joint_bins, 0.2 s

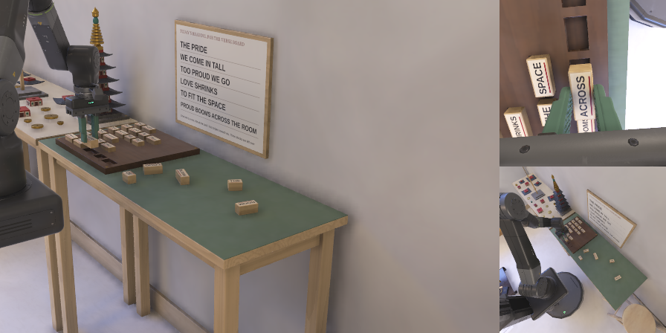R joints -46 45 97 0 38 136, 421 281 800, 0 0 -100, -100 -1 0, 23. Torso joints 419. Base. Camera -294 -1294 1324, 60 72 -34, 77 -63 3

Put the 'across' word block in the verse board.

128 129 128 128 128 128 23 128 128 128 128
